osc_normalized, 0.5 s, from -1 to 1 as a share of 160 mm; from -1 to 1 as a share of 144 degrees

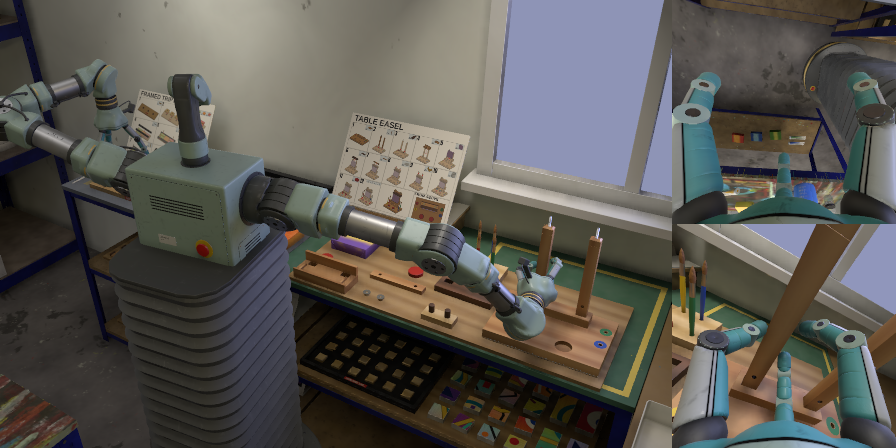R 380 -771 174, 100 -4 -1, -4 -100 -8, 42, tips 0 -30 147, 25 14 146, -25 15 147. L 243 459 350, 0 0 -100, 48 -88 0, 142, tips 0 82 147, 71 -41 147, -71 -41 147. Base. Camera -1095 -900 1131, 78 38 -50, 42 -91 -3

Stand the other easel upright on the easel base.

[-0.202, -0.049, 0.025, 0.050, -0.002, -0.024, 0.55, 0.000, 0.009, -0.003, -0.033, -0.013, -0.007, 0.032, -0.020, -0.007, -0.001, -0.003, 0.002, 0.000, 0.000, 0.000, -1.00, 0.000, 0.000, 0.000, 0.000, 0.000, 0.000, 0.000, 0.000, 0.000, 0.000, 0.000, 0.000]
